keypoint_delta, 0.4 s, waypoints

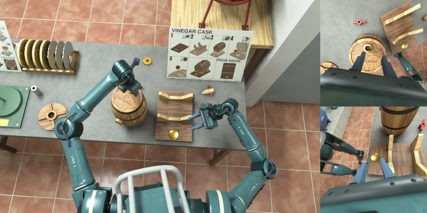R 148 1209 375, -69 71 -14, -20 -1 98, 40. L -126 1093 493, 7 100 6, 75 -2 -66, 46. Base. Camera 1377, 0 93 36, 100 0 0

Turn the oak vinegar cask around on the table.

R500500500500500500500500500 L503503523489502494477500479 B500500500
